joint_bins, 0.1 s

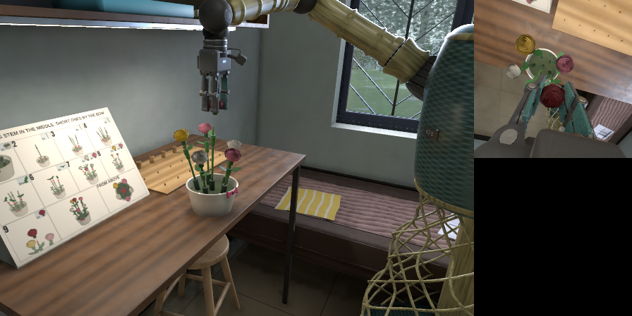R joints 126 29 57 92 -60 -79 85, 789 -110 302, 0 -2 -100, -57 -82 2, 36. Torso joints 612. Camera 839 855 493, -11 -93 -34, -99 11 2

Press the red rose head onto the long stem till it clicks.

127 126 129 127 127 129 129 2 128
